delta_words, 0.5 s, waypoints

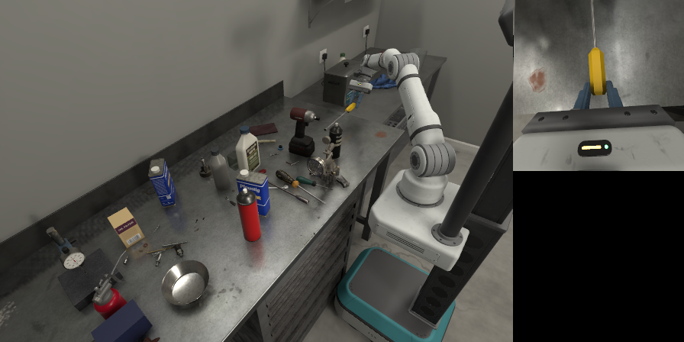R 454 755 1401, -36 84 -40, -75 -1 66, 28. Base. Camera 853, -6 64 77, 100 10 0

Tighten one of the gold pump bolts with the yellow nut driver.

R right 34 up 139 near 16 tipaway 4 ccw 7 tipleft 5 close 28
